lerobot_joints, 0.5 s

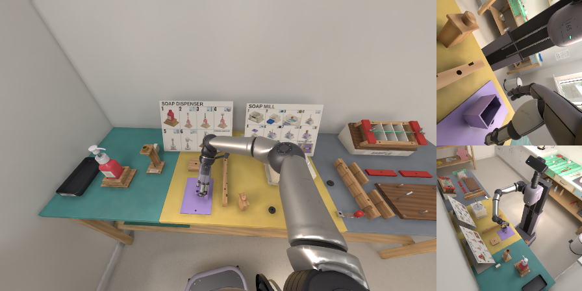R joints 91 24 65 71 -41 -80 -137, 462 -17 93, 6 25 -97, -97 25 0, 76, tips 13 -5 104, 20 84 105, 6 83 105, -8 34 55. Torso joints 828. Base. Head -12 46. Camera 130 -18 682, 68 -14 -72, -20 -98 0
{"j1.pos": 91.2, "j2.pos": 23.7, "j3.pos": 65.4, "j4.pos": 71.5, "j5.pos": -41.2, "j6.pos": -79.6, "j7.pos": -136.8, "grip.pos": 94, "thumb_x.pos": 12.6, "thumb_y.pos": -4.9, "thumb_z.pos": 104.3, "index_x.pos": 19.8, "index_y.pos": 83.6, "index_z.pos": 105.2, "middle_x.pos": 5.7, "middle_y.pos": 83.2, "middle_z.pos": 105.5, "ring_x.pos": -8.5, "ring_y.pos": 33.7, "ring_z.pos": 55.0, "t1.pos": 827.9, "forward.pos": 0.0, "left.pos": 0.0, "turn_left.pos": 0.0, "pan.pos": -11.6, "tilt.pos": 45.8}

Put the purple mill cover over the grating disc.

{"j1.pos": 88.8, "j2.pos": 22.6, "j3.pos": 64.6, "j4.pos": 69.7, "j5.pos": -41.7, "j6.pos": -78.2, "j7.pos": -138.3, "grip.pos": 94, "thumb_x.pos": 12.7, "thumb_y.pos": -5.4, "thumb_z.pos": 105.0, "index_x.pos": 19.8, "index_y.pos": 84.0, "index_z.pos": 105.9, "middle_x.pos": 5.7, "middle_y.pos": 83.4, "middle_z.pos": 105.5, "ring_x.pos": -8.5, "ring_y.pos": 33.8, "ring_z.pos": 54.9, "t1.pos": 827.8, "forward.pos": 0.1, "left.pos": 0.1, "turn_left.pos": 0.0, "pan.pos": -11.5, "tilt.pos": 45.8}
